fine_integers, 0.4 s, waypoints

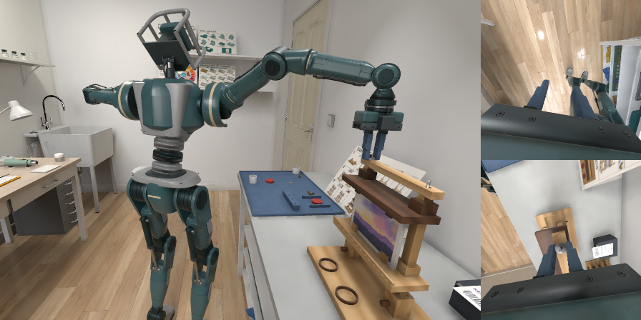R -145 -762 354, 1 -1 -100, 38 -92 1, 21. L 329 333 297, -1 0 -100, 0 -100 0, 46. Base. Camera -879 -618 514, 91 30 -28, 32 -95 3
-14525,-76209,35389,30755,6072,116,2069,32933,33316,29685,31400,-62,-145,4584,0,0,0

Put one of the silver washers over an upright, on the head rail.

-14521,-76210,35189,30770,6080,79,3569,32932,33325,29695,31399,-62,-147,4585,-4,-5,-3
